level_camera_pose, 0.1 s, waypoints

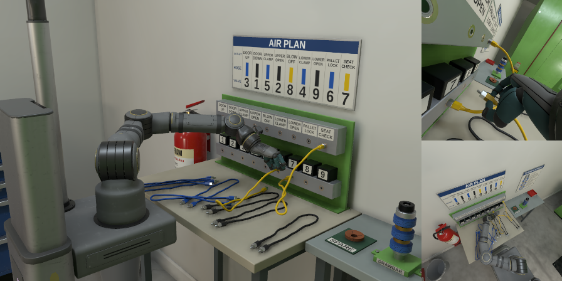R 223 468 1243, 45 89 -1, 50 -26 -83, 1, tips 15 29 90, 16 48 91, 5 37 53. Base. Camera 1426, 0 28 96, 100 0 0
R556617561545589499550474417001t500500500i500500500m500500500 B500500500

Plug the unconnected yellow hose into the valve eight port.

R565623554545589499550474417000t504524484i505478483 B500499500
